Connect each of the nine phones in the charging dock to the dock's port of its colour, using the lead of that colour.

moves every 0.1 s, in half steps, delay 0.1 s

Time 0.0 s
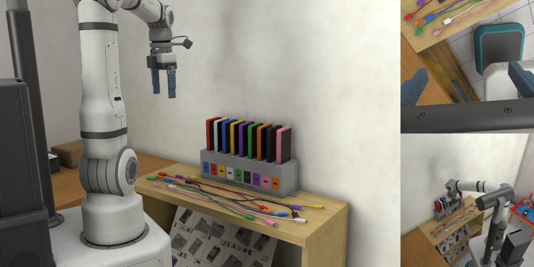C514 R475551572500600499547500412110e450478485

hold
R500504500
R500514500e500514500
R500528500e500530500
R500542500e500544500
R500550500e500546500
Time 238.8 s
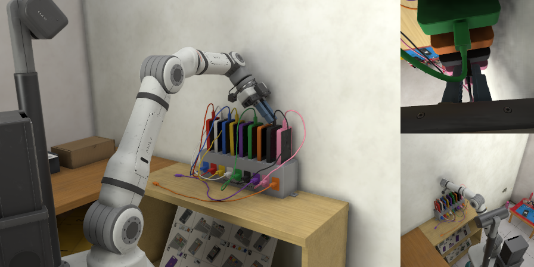C514 R562576581553577464565491576012e479529526

R503528499500502504500
R503526499
R503522499
R503516499
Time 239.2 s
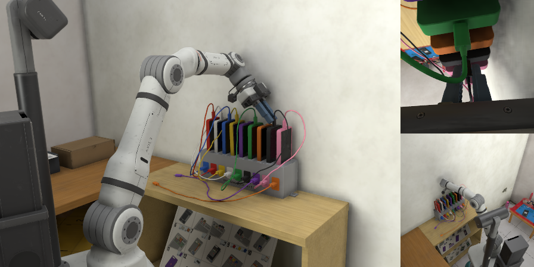C514 R562576581553576463565491575012e479529526

R502514501
R500512500
hold
hold
R500500500
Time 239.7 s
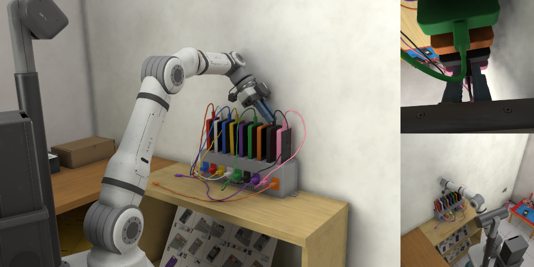C514 R562576581552577463565491575012e480529526

R499490502
R499486502
hold
hold
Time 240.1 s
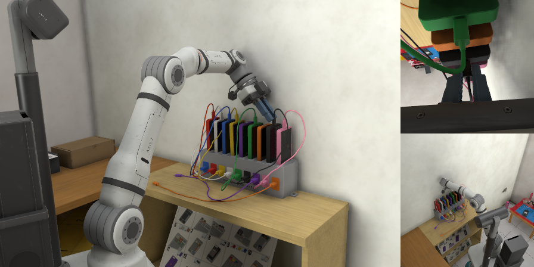C514 R561574581551578463565492575012e480529526

hold
R500506500
R503514499500500500510
R503514499500500500507
hold
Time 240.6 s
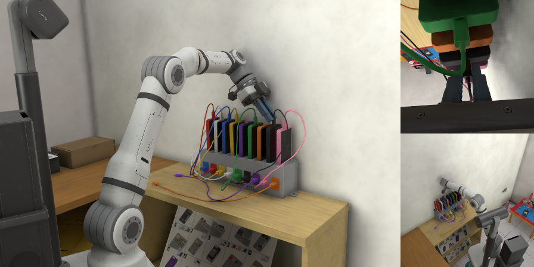C514 R561576581551578464565492575012e480529526

hold
R499498502
R491486504
R482468508
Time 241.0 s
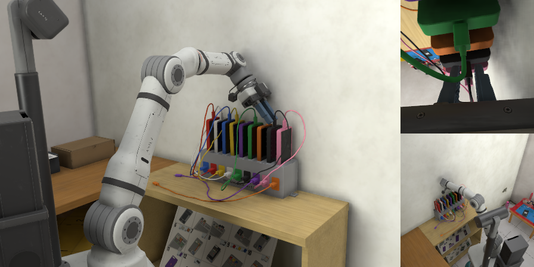C514 R561576581551578464565492575019e479529526

R464444515
R445430520
R418440523500498504500
R398460523501496507500
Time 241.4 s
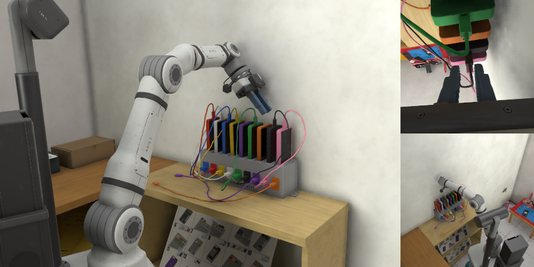C514 R553565585551578464565492575019e475528527

R386480524501494507500
R380490527501496507500
R379500529502496505500
R379508529502496508500
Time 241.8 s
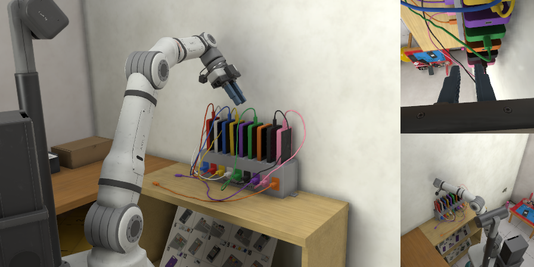C514 R531561590549580466563495578019e466525525

R382516528502494508500
R384524532502494508500
R387534536502494508500
R388542537504494509500
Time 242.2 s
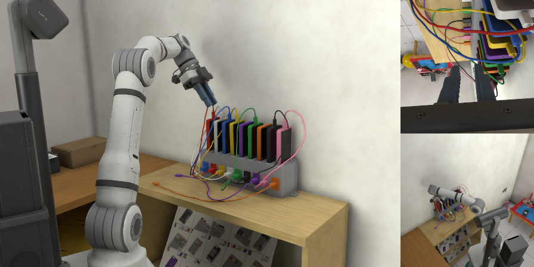C514 R507565596547583469560496580019e458524525

R395554538505492512500
R403566540504490514500
R418580544506488515500
R433594547507486516500
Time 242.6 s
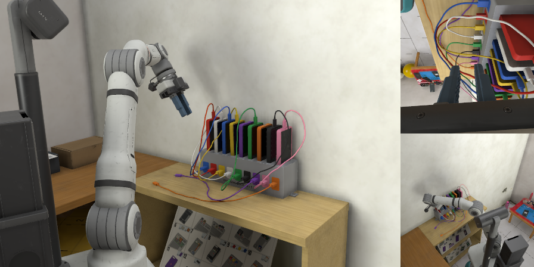C514 R487576604542587474555498583019e453525528

R453604547506486517500
R472610546506484517500
R489616544506484517500
R498616540509486516500
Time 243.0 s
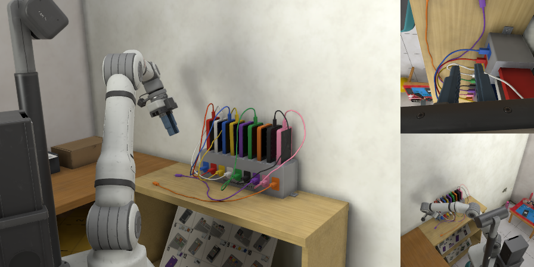C514 R478597613534592482546500589019e453529534

R506616540507486516500
R509608537507486516500
R508584527505490512500
R507554516505494507500
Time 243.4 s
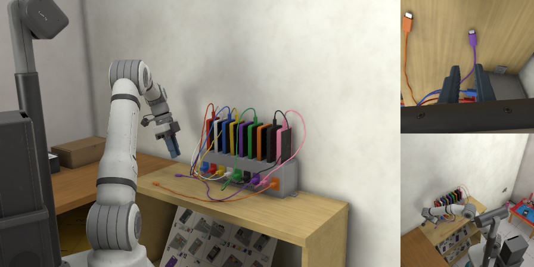C514 R479619621526596489538500593019e456534541

R503528506
R501510503502498501500
hold
hold
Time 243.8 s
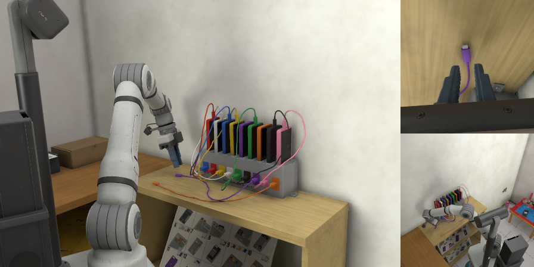C514 R480625622524597491536500593019e456535542

R500512500500498500500
R500526500500496500500
R500536500500496500500
R500536500
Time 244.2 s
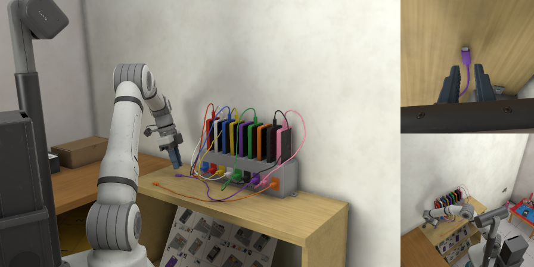C514 R480628622524597491534500594019e456535543

R500530500500498500500
R500524500
R498514499
R498508499
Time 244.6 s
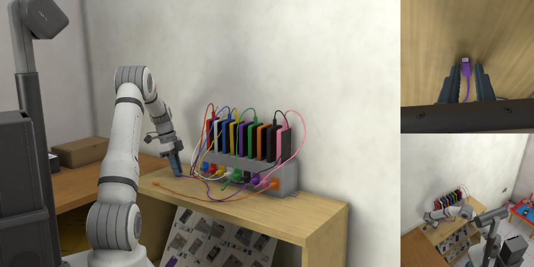C514 R480634622524597492533500594019e456537545

hold
hold
R500500500500500500481
hold
